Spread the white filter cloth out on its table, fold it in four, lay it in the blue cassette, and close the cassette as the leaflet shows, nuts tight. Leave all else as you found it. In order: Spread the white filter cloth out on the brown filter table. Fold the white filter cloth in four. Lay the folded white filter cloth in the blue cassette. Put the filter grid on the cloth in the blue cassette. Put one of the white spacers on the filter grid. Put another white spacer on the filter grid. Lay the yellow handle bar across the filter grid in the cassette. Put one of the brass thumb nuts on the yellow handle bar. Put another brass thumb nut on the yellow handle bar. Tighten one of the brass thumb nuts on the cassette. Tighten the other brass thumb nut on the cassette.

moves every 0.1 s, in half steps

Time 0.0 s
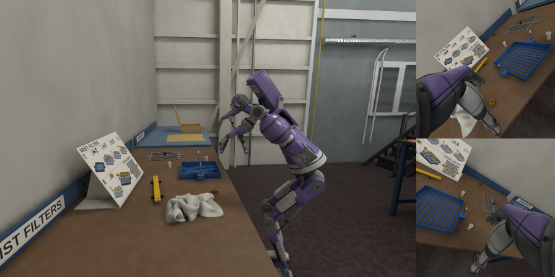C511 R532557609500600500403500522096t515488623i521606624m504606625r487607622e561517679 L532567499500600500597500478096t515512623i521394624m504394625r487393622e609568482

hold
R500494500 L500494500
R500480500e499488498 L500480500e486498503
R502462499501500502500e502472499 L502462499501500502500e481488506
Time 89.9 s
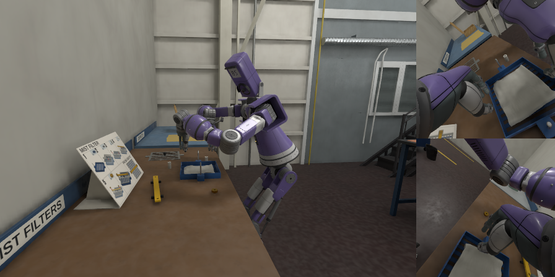C511 R508576551500600500509500400028t515525625i521570626m504568626r488566622e493532649 L467576547500600500510500400024t515473624i521433625m504434626r487434622e525554490

Rt500473501i502526501m501523502r502477479
Rt500467498i502528498m502533500r502472458
Rt501474496i502523496m502529498r502484457
Ri501513498r501498471
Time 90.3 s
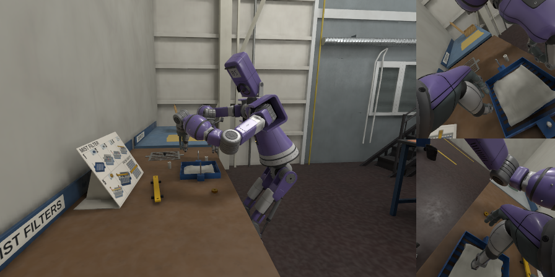C511 R508576551500600500509500400096t515491624i524602625m506603626r490539576e493532649 L467576547500600500510500400024t515473624i521433625m504434626r487434622e525554490

Rt500494499i500506499r501501488
Rr500500494
Rt500501501i500498501m500499500r500500496 Lm500499500r500499500
R491502512500504500500t500513501i500490501m500493500 L502500495500498500500t500506500i500494500m500494500r500494500
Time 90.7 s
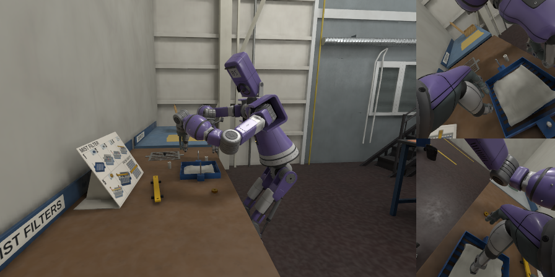C511 R508576551500600500509500400096t515489623i524604625m506605625r490540567e493532648 L467576547500600500510500400024t515473624i521433625m504433626r487433622e525554490

R476504527500510500500t500516501i500488501m500488500 L507502487500494500500t500511500i500489500m500489500r500489500
R455510547500518500500t500512501i500489500m500488500 L514504479500486500500
R436514567500524500500t500507500i500490499m500488500 L520506471500480500500i500495500
R427516579500528500500i500489500m500488500 L524506464500478500500e544496460
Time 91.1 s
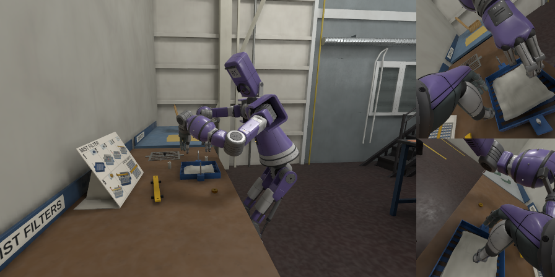C511 R497578562500600500495500400069t515505625i524588625m506590625r490540567e495533658 L470577542500600500521500402045t515483624i521423625m504423626r487423622e530554486

R424516585500530500500t500501498i500488500m501488500 L524506461500478500500
R424516583500530500500t500507499i500494500m501489500 L523504462500478500500
R424516583500530500500t500512500i500495500m500495500 L523506462500476500500
R423516584500530500500t500502500i500499500m500499500e534498557 L524506461500476500500
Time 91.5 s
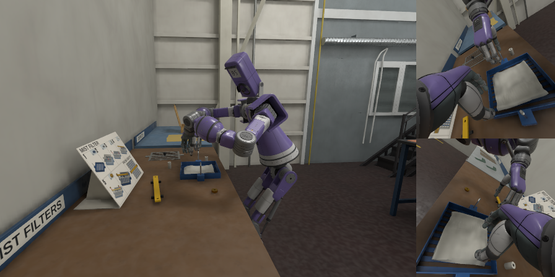C511 R482582579500600499474499403051t515513624i524579625m506578625r490540566e502535674 L474578535500600500536500407046t515484624i521423625m504423626r487422622e540553478

R423516584503530501500t501511499i500491499m500494498r500500498e532492553 L524506461500476500500
R424516583503530501500t500502500i500498500m500498500r500500499 L524506461502478499500
R423516584500530500500t500504500 L523508462502478499500
R423516584500530500500t500514498i499495499m500494499r500500499 L523506462500478500500
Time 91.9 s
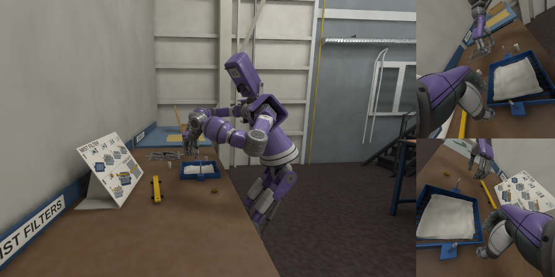C511 R466585597500600500454500411044t515517624i524575625m506576625r490540565e509535684 L479580527500600500551501414046t515484624i521423625m504423626r487422622e550551471

R423516581501530502500t500501500i500501500m500501500r500500501 L523506462499476498500
R423518581501530502500 L523506460499476498500
R423516581500530500500m500504501 L524506461500478500500
R423516584500530500500e510498510 L524506461500478500500
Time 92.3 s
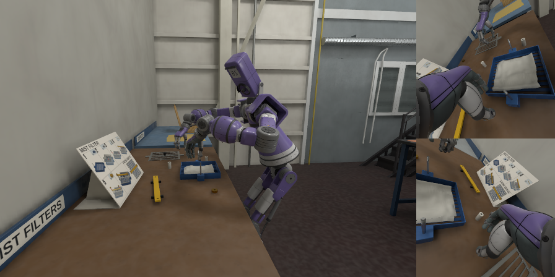C511 R450588613501600499436500423044t515518624i524576625m506576625r490540566e513536689 L484581519500600500564500424046t515484624i521423625m504423626r487422622e561546466

R423516584501530502500e506496506 L524506461500476500500
R424516583501530502500 L523506462500476500500
R424518583500530500500 L523506462500476500500
R423516584500532500500 L523504462500478500500
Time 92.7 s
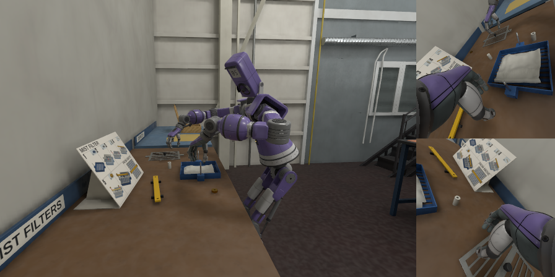C511 R435592630501600499422500438044t515517624i524576625m506577625r490540566e513536689 L489582511500600500577500436046t515484624i521423625m504423626r487422622e572537463

R423516584503530501500 L524506461500478500500
R423516584503532501500 L524508461500476500500
R423518581501532502500 L524506461500476500500
R430526575501528502500 L523506462500478500500
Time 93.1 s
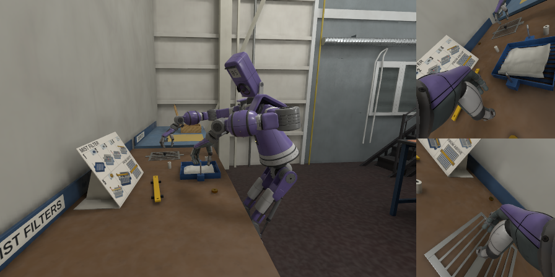C511 R419595648501600499410501457044t515517624i524576625m506577625r490540566e510538685 L494583503500600500586500449046t515484624i521423625m504423626r487422622e580523462

R436536567501524502500 L523506460500476500500
R458532544501516502500 L516504471500482500500
R481518520 L508502486
R495504503
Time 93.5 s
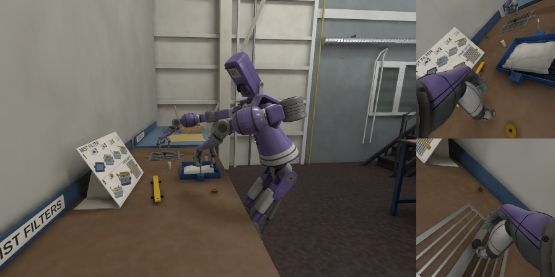C511 R412600655501600499406500465044t515517624i524576625m506577625r490540566e506541678 L497584498500600500591500458046t515484624i521423625m504423626r487422622e585514463

hold
L500500500
R500510500e500496500
R503528501
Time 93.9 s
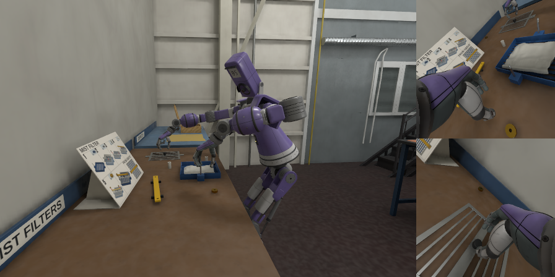C511 R412602655500600500406500465044t515517624i524576625m506577625r490540566e506541678 L497584498500600500591500458046t515484624i521423625m504423626r487422622e585514463

R503540501
R502544499
R498538501
R500536500
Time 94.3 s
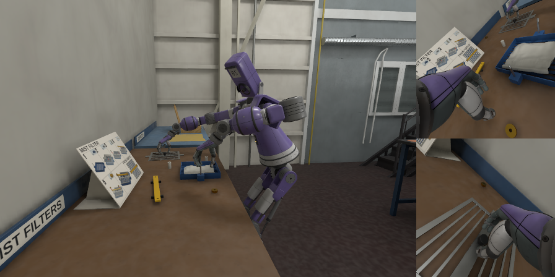C511 R412610656500600500406500465044t515517624i524576625m506577625r490540566e505545676 L497584498500600500591500458046t515484624i521423625m504423626r487422622e585514463

R500524500
R500514500
hold
R500500500
Rt500501500
Rt500506500i500494500m500494500
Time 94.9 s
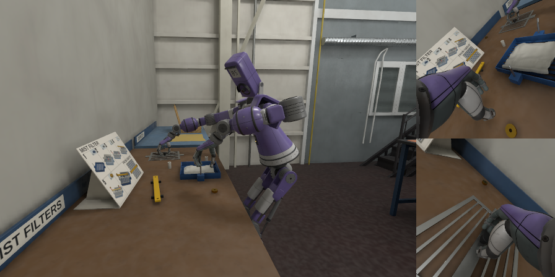C511 R412612655500600500406500465044t515517624i524576625m506577625r490540566e505546675 L497584498500600500591500458046t515484624i521423625m504423626r487422622e585514463

Rt500512500i500489500m500488500
Rt500511500i500488500m500488500
Rt500510500i500488500m500488500
Rt500501500i500495500m500495500
